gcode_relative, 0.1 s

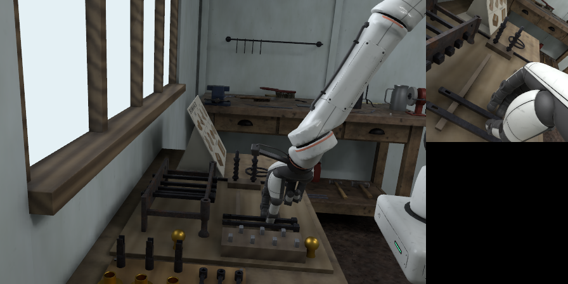R 457 -59 39, 14 1 -99, 11 -99 0, 14, tips 21 49 177, 34 84 178, 9 84 178, -14 57 94, -30 55 85. Base. Camera 476 891 481, 15 -96 -26, -98 -16 5

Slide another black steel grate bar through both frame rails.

G4 P0
